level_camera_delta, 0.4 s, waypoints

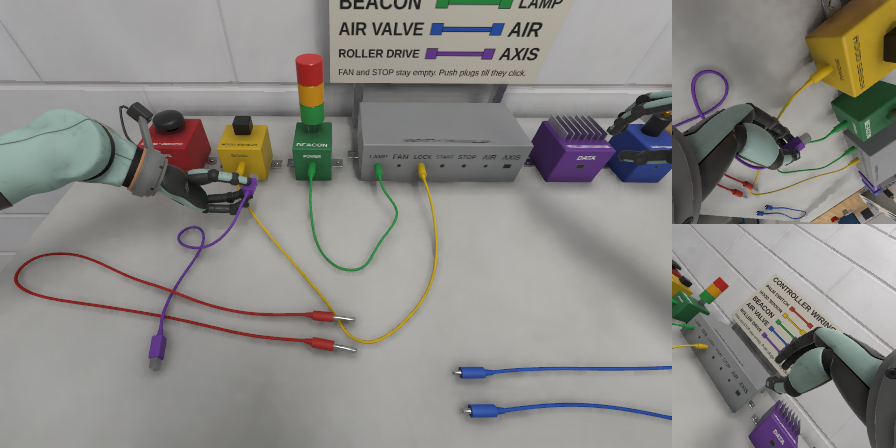R 354 222 327, -28 77 58, -33 -64 69, 22, tips 13 22 105, 18 56 105, 4 56 105. L -139 329 359, 98 6 21, 6 -100 0, 8, tips 13 -28 105, 18 -49 105, 4 -49 103. Base. Head 0 34. Camera 408, 0 76 66, 100 0 0

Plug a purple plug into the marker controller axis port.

R502501500500500500499t501500500i500500500m500499500 L502500500500500500492t501490497i500506498m500504498 B500384501 E500499
